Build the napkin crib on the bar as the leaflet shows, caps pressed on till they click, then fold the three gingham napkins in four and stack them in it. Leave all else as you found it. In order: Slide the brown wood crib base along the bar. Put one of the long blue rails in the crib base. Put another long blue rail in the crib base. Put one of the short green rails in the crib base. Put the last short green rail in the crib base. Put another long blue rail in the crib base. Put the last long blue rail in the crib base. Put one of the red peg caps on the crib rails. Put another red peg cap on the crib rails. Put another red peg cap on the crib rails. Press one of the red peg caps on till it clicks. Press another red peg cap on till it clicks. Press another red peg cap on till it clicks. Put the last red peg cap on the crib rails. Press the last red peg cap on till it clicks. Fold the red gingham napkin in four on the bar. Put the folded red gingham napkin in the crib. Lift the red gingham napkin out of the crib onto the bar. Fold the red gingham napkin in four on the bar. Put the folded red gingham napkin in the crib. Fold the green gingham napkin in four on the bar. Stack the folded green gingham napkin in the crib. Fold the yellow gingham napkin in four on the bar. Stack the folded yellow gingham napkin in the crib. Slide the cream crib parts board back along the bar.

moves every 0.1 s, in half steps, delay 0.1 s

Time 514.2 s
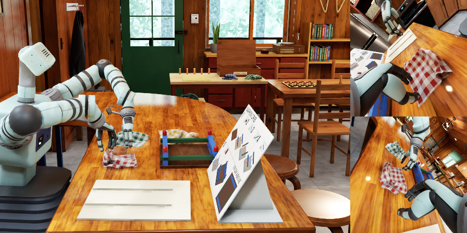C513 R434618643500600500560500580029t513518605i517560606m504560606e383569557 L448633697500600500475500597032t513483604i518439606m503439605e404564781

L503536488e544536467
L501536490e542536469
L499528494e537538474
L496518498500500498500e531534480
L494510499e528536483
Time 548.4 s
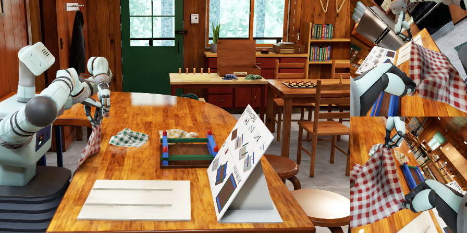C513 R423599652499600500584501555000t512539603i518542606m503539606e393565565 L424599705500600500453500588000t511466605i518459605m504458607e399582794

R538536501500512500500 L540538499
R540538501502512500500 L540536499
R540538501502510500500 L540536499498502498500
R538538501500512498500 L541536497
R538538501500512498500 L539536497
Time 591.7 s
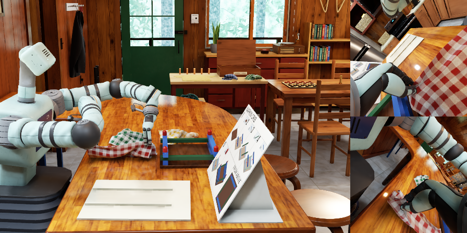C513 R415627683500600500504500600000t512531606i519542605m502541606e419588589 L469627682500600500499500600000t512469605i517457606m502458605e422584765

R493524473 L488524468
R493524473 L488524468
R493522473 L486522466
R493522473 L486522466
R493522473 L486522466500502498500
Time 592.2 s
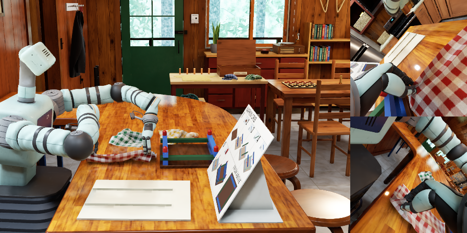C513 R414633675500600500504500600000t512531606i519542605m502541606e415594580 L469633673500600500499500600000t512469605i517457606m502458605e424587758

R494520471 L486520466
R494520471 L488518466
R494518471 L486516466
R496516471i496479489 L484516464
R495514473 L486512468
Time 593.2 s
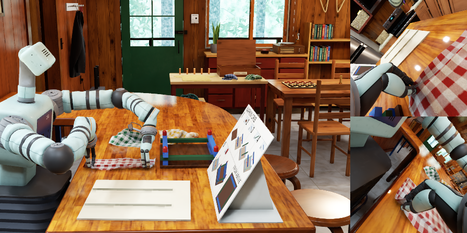C513 R414641660500600500504500600000t512531606i518542605m502541606e403600565 L469641659500600500499500600000t512469605i517457606m502458605e428592746

hold
hold
L482500498
hold
hold
hold
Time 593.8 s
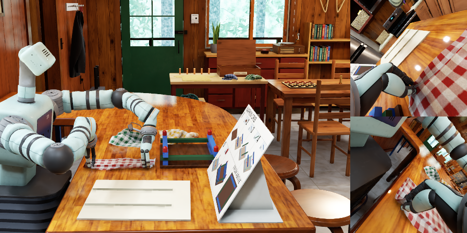C513 R414641660500600500504500600000t512531606i518542605m502541606e403600565 L469641659500600500499500600000t512469605i517457606m502458605e428592746

hold
hold
R495502507 L484498500
L484498502
L484500500
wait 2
L482500496
R496502501t504525489i498487494m502494496 L482500496500504500500t503477490i499513494m502504497e505518464
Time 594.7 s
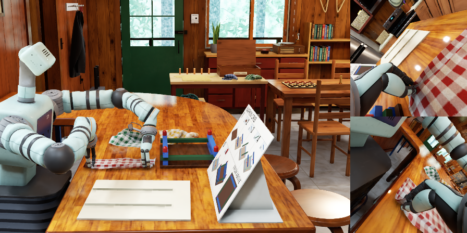C513 R414641661500600500504500600000t512531606i518542605m502541606e403600565 L469641659500600500499500600000t512469605i517457606m502458605e428592746

R496502499t502506496i499503499m501507498 L483500494t502495497i500498499m501492500
R494502499t501491499i500515500m500519501 L483500492t501510499i501486500m500482501
R494500497t501487499i501516500m500515500 L483500492t501513500i502483500m500485500
R496500498t501485500i501516499m500513500 L485500492t500514501i501485500m500488500
R496502499t500492500i500507500m501505499 L485500492t500507500i500493499m500496499
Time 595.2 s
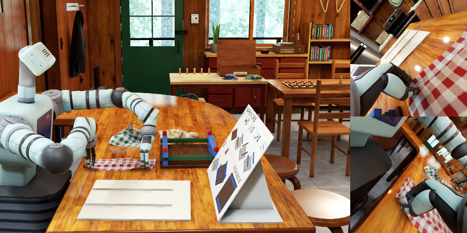C513 R414641660500600500504500600015t513526604i518553605m503555606e402600564 L469641658500600500499500600016t513474604i518447606m503444606e428591745

R494502499t500498500 L483500492i500498500
R494500497 L481500492
R494500497 L481500492
Li500501500
R496502501 L483500494
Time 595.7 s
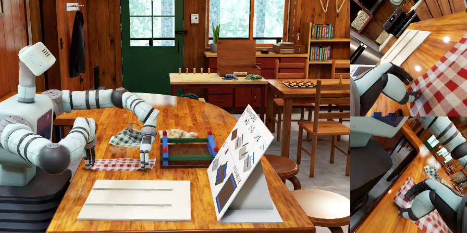C513 R414641658500600500504500600028t513519604i518560605m504560605e401600562 L469641657500600500499500600028t513481604i518440605m503440605e428591743

R496502501
hold
L482500498
R496500503
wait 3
R496496501500502498500 L482494496
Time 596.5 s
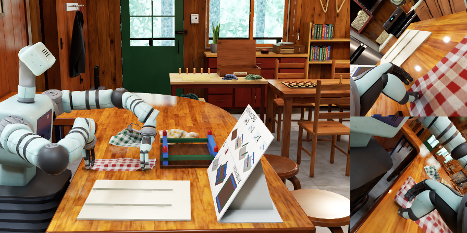C513 R414641657500600500504500600028t513519604i518560605m504560605e400599562 L469641656500600500499500600028t513481604i518441605m503440605e428591743

R496490501 L482488496
R496482499 L481482494
R494478499 L481478492
R494476499 L481476492
R496476498 L481476492
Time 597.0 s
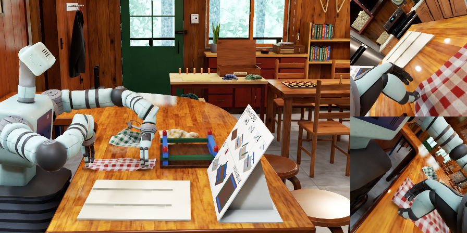C513 R414637656500600501505499600028t513519604i518560605m504560605e399597561 L468637655500600500499500600028t513481604i518441605m503440605e428589742

R496482499 L481482494502506500500
R496488501 L480490496
hold
hold
hold
R501498504500506500500t500494500i500505500m500505500 L481498506500496498500t500506500i500494500m500494500
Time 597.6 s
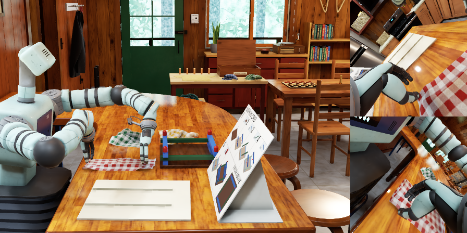C513 R414633655500600501505499600028t513519604i518560605m504560605e398593560 L468633654500600501500499600028t513481604i518441605m503440605e428587740

R505496507500512500500t500491500i500509500m500509500 L480496516500488498500
R509494507500518502500 L479494526500482500500
R513494510500522502500 L478492529500478502500
R515492510500524500500 L478492531500476502500
R515492508500524502500 L478494531500474502500
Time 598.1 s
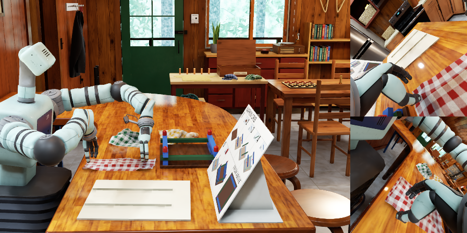C513 R417632656499600501517499598045t513511604i518568605m504569605e398592561 L467632659499600500485500599039t513487604i518435605m503435605e426583748

R515494506500524502500 L480494532500474500500e496498514
R515494506500524500500 L484494532500474500500e497494510
R513492508500524500500 L484492532500474502500
R513492508502524502500 L482492532500474502500
R515492508502524502500 L482492532502474502500
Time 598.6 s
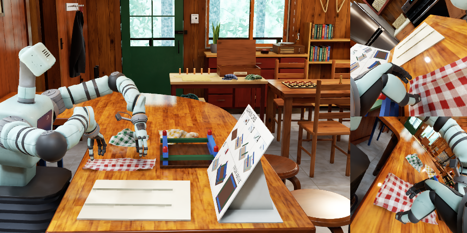C513 R422630657498600501539500592046t513510604i518569605m504569605e400589562 L463630667497600498462501592040t513487604i518435605m503434605e422574757

R515494508500524502500 L482494532502474502500
R515492508500524500500 L482494532500474500500
R513494508500524500500 L480496530500474500500
R513498508502524500500 L479500524500474502500
R513502508502524500500 L476504517500476502500
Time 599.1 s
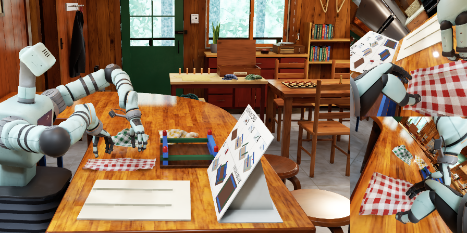C513 R428628658496600503560500580046t513510604i518569605m504569605e402586564 L459628676497600497440500580040t513487604i518435605m503434605e416566764

R513506506502524498500 L474506513500474500500
R511506505502524498500 L472506511498474498500
R511504505502524498500 L472506511498474500500
R511504507502524498500 L474508513498474500500e510504487
R511504507502524500500 L474508513498474500500
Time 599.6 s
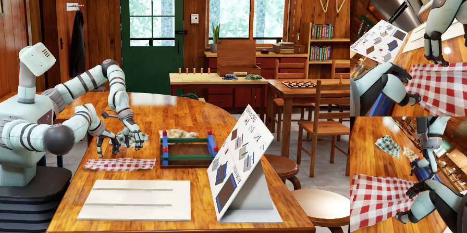C513 R433630659498600506576498564046t513510604i518569605m504569605e404586567 L454629680498600494423502563040t513487604i518435605m503434605e413561766

R511504507500524500500 L472506511498474500500
R513506506500524498500 L472508511498474500500
R513504506502524498500 L474506511498474500500
R511504507502524498500 L474506511498474500500
R511506507502524498500 L473508509498474500500
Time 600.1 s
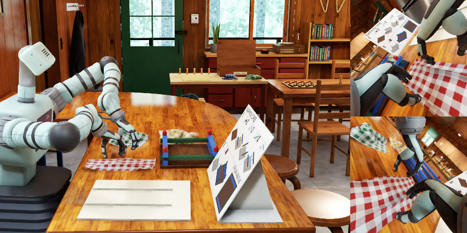C513 R438631660500600508589497545046t513510604i518569605m504569605e407585571 L449630683500600491409504542040t513487604i518435605m503434605e411558766

R511508507502524500500 L473510509498474500500
R511512507502522500500 L475514509500476500500
R505528507500516498500 L479528505500482500500
R498540504 L486542502
R496538503500502500500 L490540501500496502500
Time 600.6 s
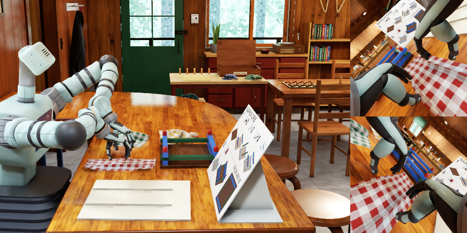C513 R442634661502600510596495526046t513510604i518569605m504569605e411586576 L444634686503599490402505521040t513487604i518435605m503434605e412556762

R494526503 L492530499e521532493
R492514503
L492504497
hold
hold
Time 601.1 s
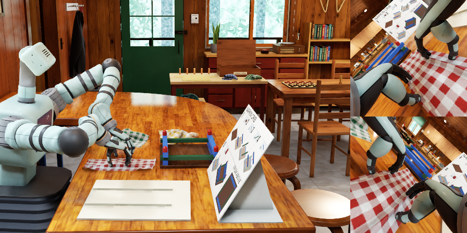C513 R442641661503599510597495525046t513510604i518569605m504569605e412590576 L443640686503599490402505520040t513487604i518435605m503434605e415559760

hold
hold
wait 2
R494500503 L492504497
hold
hold
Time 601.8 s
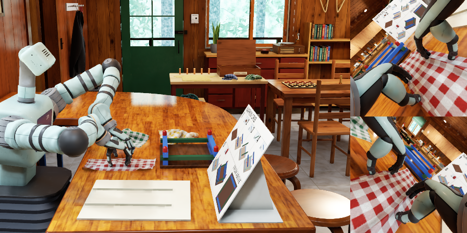C513 R442640661503599510597495525046t513510604i518569605m504569605e412590576 L443640686503599490402505520040t513487604i518435605m503434605e415560760

hold
R494506503 L494506499
R494512503 L494512497
R494510503 L492512497
L492504499
hold
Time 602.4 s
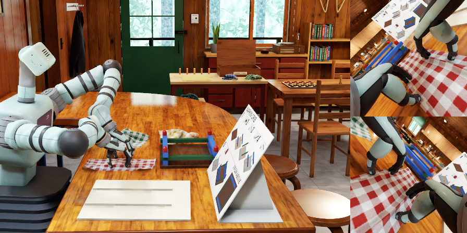C513 R442642661503599510597495525046t513510604i518569605m504569605e412591576 L443642686503599490402505520040t513487604i518435605m503434605e416561759

R494502503 L494502497
L494506497
R494504503
hold
hold
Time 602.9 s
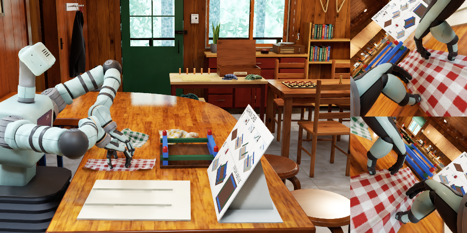C513 R442643661503599510597495525046t513510604i518569605m504569605e412592576 L443642686503599490402505520040t513487604i518435605m503434605e416561759

hold
Rt500501500i500499500 Lt500499500i500501500
Rt500506500i500495500m500495500 Lt500495500i500505500m500505500
R495504505
Ri500495500m500495500 Lt500496500i500505500m500505500
R494504503t500504500i500495500m500495500 Lt500496500i500505500m500505500
Rt500504500i500495500m500495500 L494504499i500505500m500505500
R496506503i500495500m500495500 L494506499t500497500i500505500m500505500
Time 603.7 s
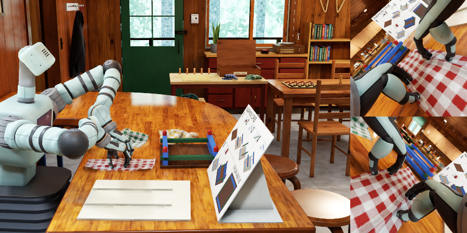C513 R442643661502599510597495525036t512514604i518563605m504563605e413592576 L443642686503599490402505520029t513482604i518441605m503440605e416561759

Rt500504500i500495500m500495500 Lt500497500i500505500m500505500
Rt500504500i500495500m500495500 Lt500497500i500506500m500505500
R496504503t500505500i500494500m500495500 L494504497t500496500i500506500m500505500
Ri500494500m500495500 L494506497t500496500i500506500m500505500
Rt500505500i500494500m500495500 Lt500496500i500506500m500505500
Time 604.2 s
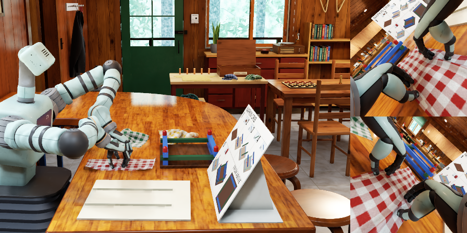C513 R442643661502600510597495525026t512517604i518555606m504555605e413592576 L443643686503599490402505520017t513478604i518449606m503448605e416561759

Rt500505500i500494500m499495500 Lt500496500i500506500m500505500
Rt500505500i500494500m499495500 Lt500496500i500506499m500505500
Rt500506500i500494500m500495500 Lt500496500i500507499m500505500
Rt500506500i500493500m500494500 Lt500495500i500506499m500505500
Rt500506500i500493499m500494500 L494506499t500495500m500505500
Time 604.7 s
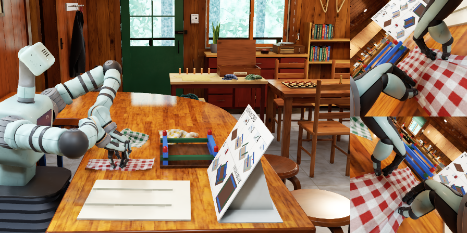C513 R442643661503599510597495525013t513522605i518546606m503549606e413592576 L443643686503599490402505520004t513473604i518458605m503455605e416562759

R494506503t500507500i500493498m500496500 Lt500494500m500506500
Rt500508499m500500499 Lt500494500
Rt499508499 Lt500493500
Rt499508499 L494506499t500492499
R496504501 Lt500491499
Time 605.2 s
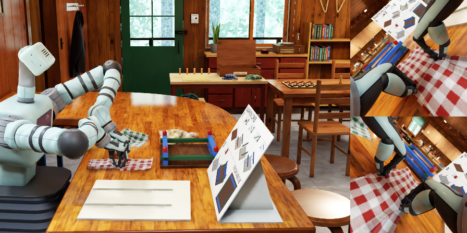C513 R442643661503599510597495525001t513529605i518539605m503546605e413592576 L443643686503599490402505520000t513469606i518462604m503462606e416561759

Rt500507500 L496506499t501488497i499504498m501502499
Rt500507500 Lt502480492i498511495m501506497
R496506503t500508499 Lt504470485i497517491m501509494
Rt500508498i499497499m500499500 Lt505469483i497518490m501510494
R496506501t501517493i498490495m500495498
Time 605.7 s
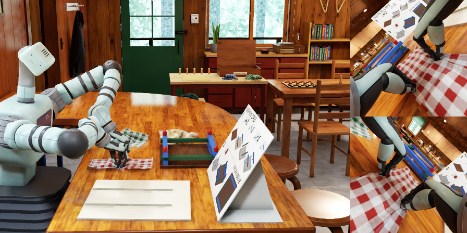C513 R442642661503599510597495525000t513533606i518540605m503547605e413592576 L443643686503599490402505520000t511464605i518462604m503462605e416562759

Rt503526488i497484492m501492496 Lt505474485
Rt505530484i497480489m501490495
Rt506529484 L494506499t505474486
hold
Rt506527485
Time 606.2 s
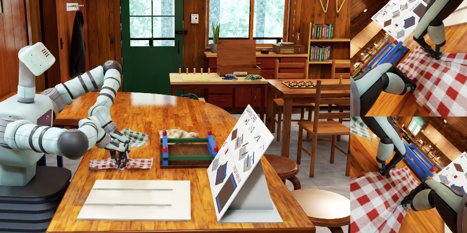C513 R443643661503599510597495525000t510538604i518536603m504547605e412592576 L443643686503599490402505520000t511462604i518463604m504463605e416562759

R493506505i497485491
hold
hold
L494506499500500500500
hold
R494508503
hold
R494506503
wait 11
R494504503
hold
R493506505
hold
hold
R494504503t506526486i497486492m500491496 Lt505475486i497515491m501508495
R494502503t504511495i500499499m500500499 L494504499t503488494i499501499m500497500
Rt503486501i502522504m500515501 L494502499t502512500i501485502m499483501
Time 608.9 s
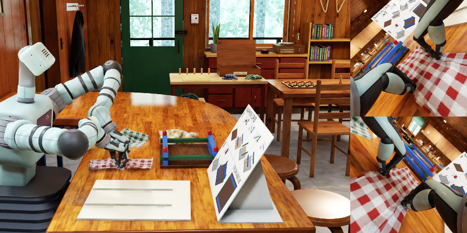C513 R442643661503599510597495525000t510538604i518536603m503548605e413592576 L443643686503599490402505520000t511461604i518463604m503463605e416562759

R496500503t503472502i501535503m501520501 Lt502526501i502471502m498469502
R494498503t503467501i500529501m501525500 L492500497t502524502i501473501m500476501
Rt501471499i498517499m501518499 Lt500520501i499483500m501485500
R494500503t501478497i498510498m500508499 L492500497i498493499m502491499
R494498503t500485497i499506499 L494500499m501495499
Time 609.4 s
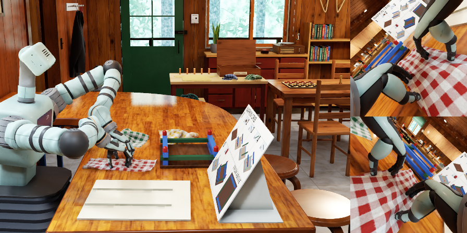C513 R442642661503599510597495525052t513507605i518569606m504574605e412592576 L443642686503599490402505520039t513486605i518433606m503435606e416561759

R494496503t500496499 L494498499m500498500
R494494503t499505501i500501500m500499501 L494496499i500499500
R494492503 L492492499
R494490503t500506501 L492490499
R493488505 L494490497
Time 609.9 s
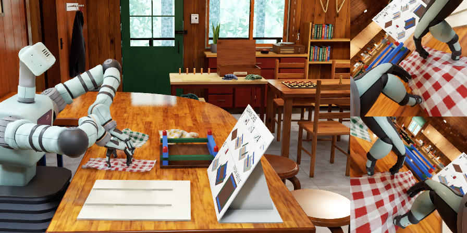C513 R443640661503599510597495525058t512503604i518574605m504574605e412590576 L443640686503599490402505520045t512490605i517432605m504431606e415560760

R493488505 L494490497
R494488503 L494490499
R494492503 L494492499
R494496503
hold
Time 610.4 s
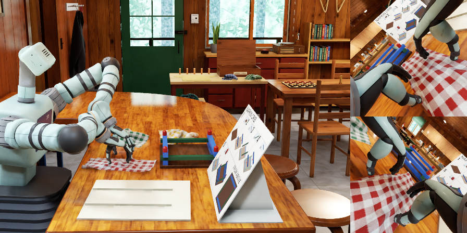C513 R442637661503599510597495525056t513505604i518574605m504574606e412588576 L443637686503599490402505520045t512490605i517432605m504431606e414558760

hold
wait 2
R492500499 L489502493502502500500
R491498493 L483502488504504502500
R488498486 L478504481505506505500
R486498482 L475506477505506505500
